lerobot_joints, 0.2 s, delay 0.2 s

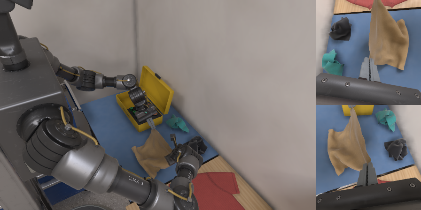R joints 45 33 -70 84 -41 -16 24, 552 -125 140, 28 53 -80, 96 -9 28, 2. L joints 37 21 -45 78 -63 -34 7, 556 99 142, 23 -44 -87, -95 11 -30, 2. Torso joints 931. Base. Camera 88 -672 1072, 41 64 -65, 85 -52 3
{"right_j1.pos": 44.7, "right_j2.pos": 33.2, "right_j3.pos": -69.9, "right_j4.pos": 84.4, "right_j5.pos": -41.3, "right_j6.pos": -16.4, "right_j7.pos": 24.1, "right_grip.pos": 2, "left_j1.pos": 37.2, "left_j2.pos": 20.8, "left_j3.pos": -45.0, "left_j4.pos": 78.3, "left_j5.pos": -62.9, "left_j6.pos": -34.0, "left_j7.pos": 6.9, "left_grip.pos": 1, "t1.pos": 931.0, "forward.pos": 0.0, "left.pos": 0.0, "turn_left.pos": 0.0}

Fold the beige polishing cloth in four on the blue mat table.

{"right_j1.pos": 47.0, "right_j2.pos": 38.2, "right_j3.pos": -67.6, "right_j4.pos": 93.4, "right_j5.pos": -42.1, "right_j6.pos": -14.9, "right_j7.pos": 28.9, "right_grip.pos": 5, "left_j1.pos": 39.0, "left_j2.pos": 23.0, "left_j3.pos": -41.2, "left_j4.pos": 87.6, "left_j5.pos": -69.9, "left_j6.pos": -32.8, "left_j7.pos": 15.8, "left_grip.pos": 0, "t1.pos": 930.6, "forward.pos": 0.0, "left.pos": 0.0, "turn_left.pos": 0.0}
